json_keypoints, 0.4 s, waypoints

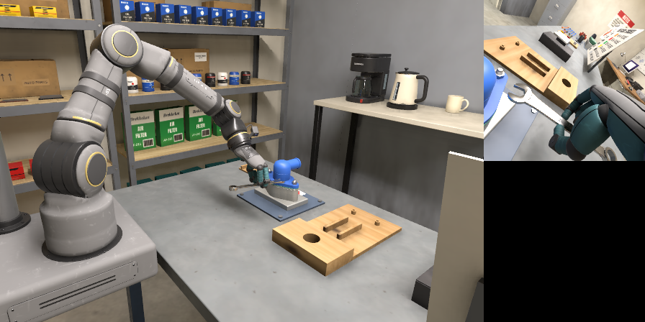R 482 -53 902, 11 -10 -99, -12 -99 9, 4, tips 15 26 91, 15 48 91, 5 37 54. Base. Camera -43 -661 1266, 57 75 -34, 80 -60 2
{"arm": {"points": [468.8, -41.2, 1021.0, 483.5, -41.5, 901.3, 480.5, -65.3, 903.4], "thumb": [15.0, 26.0, 91.1], "index": [15.4, 47.9, 91.4], "middle": [5.0, 37.5, 54.5]}, "base": [0.0, 0.0, 0.000]}

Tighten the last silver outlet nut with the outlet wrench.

{"arm": {"points": [469.7, 32.5, 1020.5, 484.2, 30.0, 901.0, 479.2, 10.7, 902.5], "thumb": [15.2, 29.8, 89.7], "index": [16.3, 43.2, 89.3], "middle": [5.0, 37.5, 54.7]}}
